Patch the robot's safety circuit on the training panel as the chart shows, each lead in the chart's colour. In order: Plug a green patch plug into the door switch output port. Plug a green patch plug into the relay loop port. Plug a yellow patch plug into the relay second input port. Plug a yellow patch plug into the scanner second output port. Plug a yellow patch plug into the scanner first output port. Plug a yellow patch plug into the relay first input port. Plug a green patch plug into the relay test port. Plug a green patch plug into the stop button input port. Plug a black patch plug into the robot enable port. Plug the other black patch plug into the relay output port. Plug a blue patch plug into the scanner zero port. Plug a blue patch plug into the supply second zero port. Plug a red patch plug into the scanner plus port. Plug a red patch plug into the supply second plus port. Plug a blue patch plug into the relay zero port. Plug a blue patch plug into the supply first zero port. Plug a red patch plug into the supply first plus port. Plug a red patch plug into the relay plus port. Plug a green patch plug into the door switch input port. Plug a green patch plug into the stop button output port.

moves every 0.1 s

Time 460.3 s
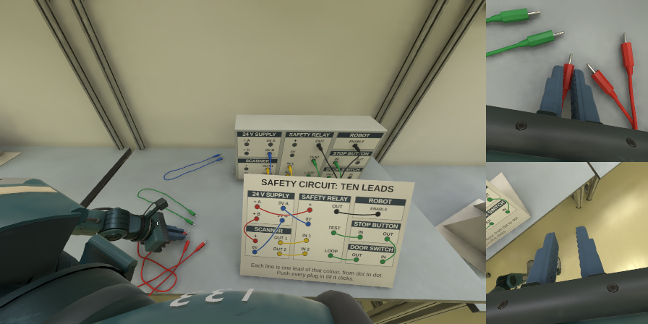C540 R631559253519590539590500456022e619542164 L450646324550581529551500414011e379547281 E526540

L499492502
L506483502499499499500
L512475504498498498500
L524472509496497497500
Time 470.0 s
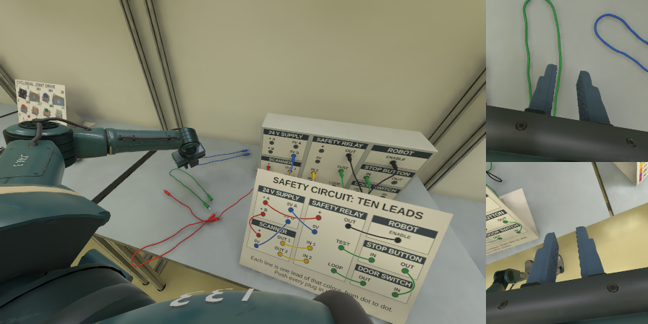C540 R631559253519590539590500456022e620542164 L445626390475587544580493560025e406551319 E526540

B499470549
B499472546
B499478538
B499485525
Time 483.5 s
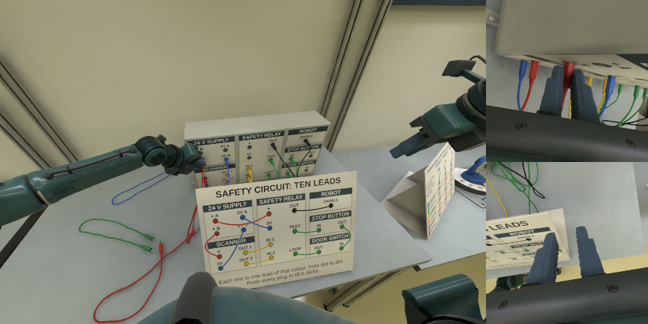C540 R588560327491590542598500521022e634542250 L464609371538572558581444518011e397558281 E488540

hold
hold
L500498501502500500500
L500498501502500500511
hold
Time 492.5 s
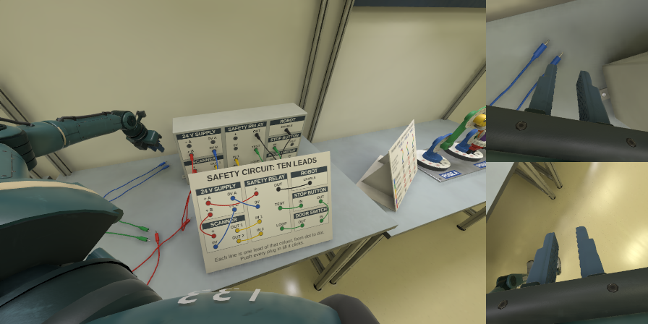C540 R632560243522590537586500449022e614542155 L417618410512588545597498477025e398547315 E531540

hold
hold
hold
hold
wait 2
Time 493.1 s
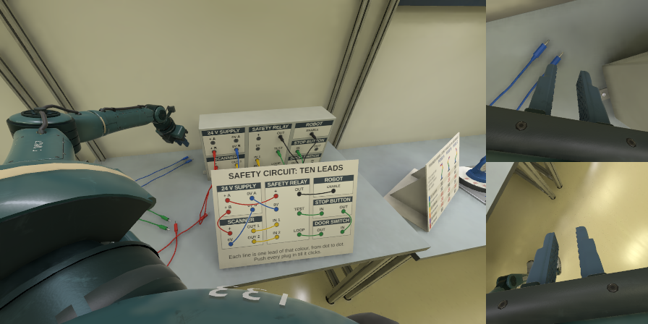C540 R633560231525590535581500442022e607542145 L433618417516588544595498469025e406547324 E536540

L500501500
L498506502500502500500
L497512505501505501500
L496521507502506501500
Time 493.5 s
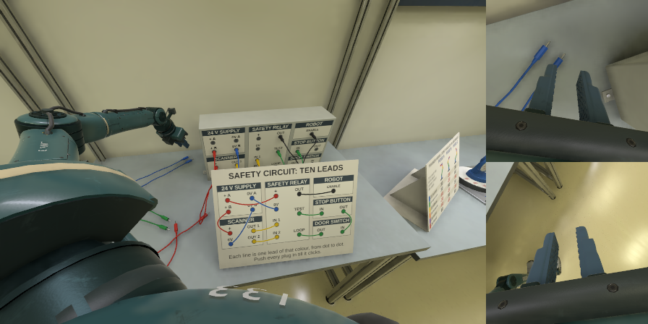C540 R633560231525590535581500442022e607542145 L432622419518588544593499464025e408548325 E536540

L496527506502506501500
L497526505501505501500
L498521503500503500500
L499512501500501500500
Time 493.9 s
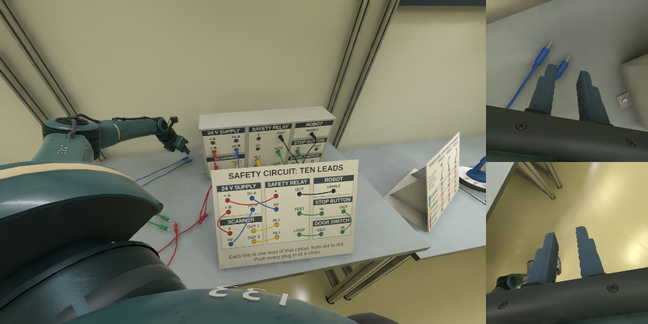C540 R633560231525590535581500442022e607542145 L431632420520588543591500459025e412553328 E536540

hold
hold
hold
L500506502500500500505
L500513503
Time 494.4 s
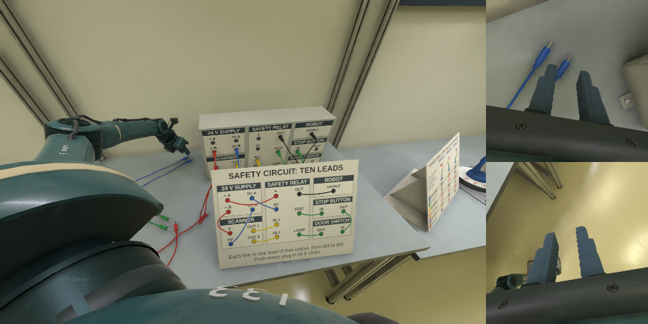C540 R633560231525590535581500442022e607542145 L431633421520588544591500459028e413554328 E536540

L501523504
L500528505
L500527504
L500521503
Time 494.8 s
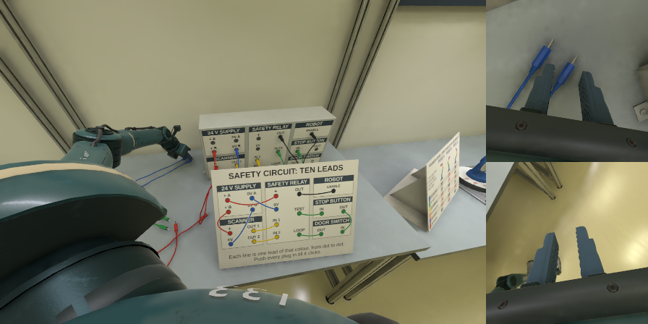C540 R633560231525590535581500442022e607542145 L431644422520588543591500459030e420562331 E536540

L500514502
L500509501
L500505501
hold
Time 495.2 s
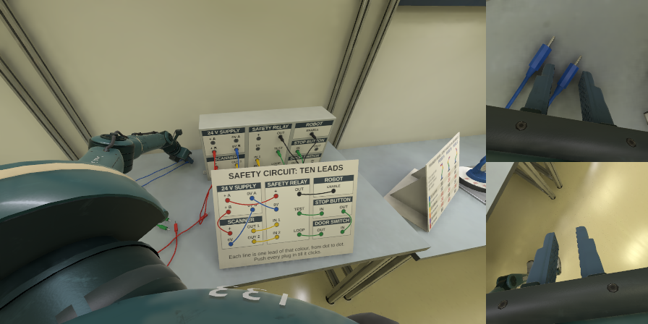C540 R633560231525590535581500442022e607542145 L431648423520588543591500459030e424566332 E536540

hold
L500500500500499500470
hold
hold
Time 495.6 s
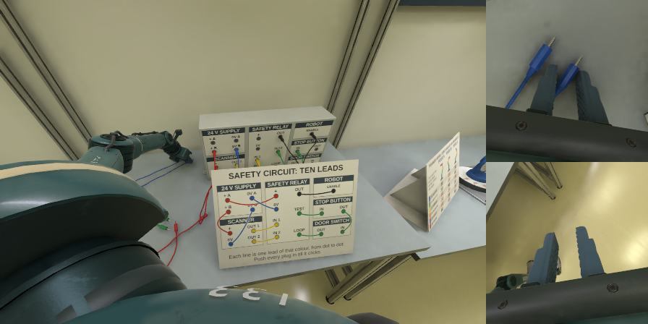C540 R633560231525590535581500442022e607542145 L431648423519588544591500459018e424566332 E536540

hold
hold
hold
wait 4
L499500501
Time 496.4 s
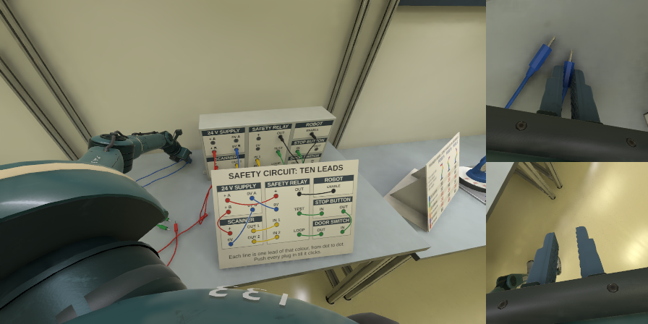C540 R633560231525590535581500442022e607542145 L431648423519588544591500459011e424566332 E536540

hold
hold
hold
L501496500
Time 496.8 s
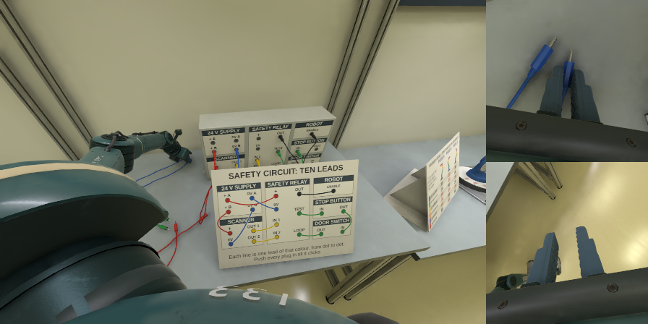C540 R633560231525590535581500442022e607542145 L431648423519588544591500459011e425566332 E536540

L500490500
L499479498
L499468496500501500500
L498456492500502500500e471467489
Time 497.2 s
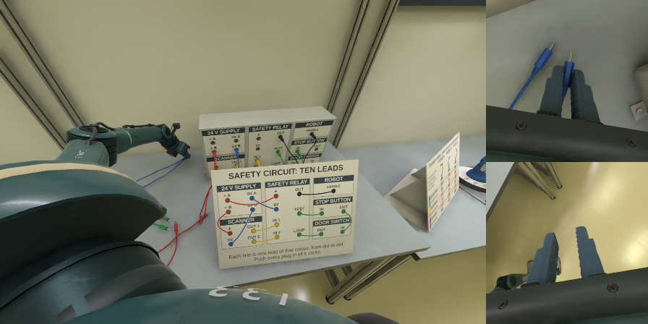C540 R633560231525590535581500442022e607542145 L431637422519588544591501459011e418559330 E536540

L498447489501502499500
L497441485501502499500
L497437483500503499500
L497435482500504499500
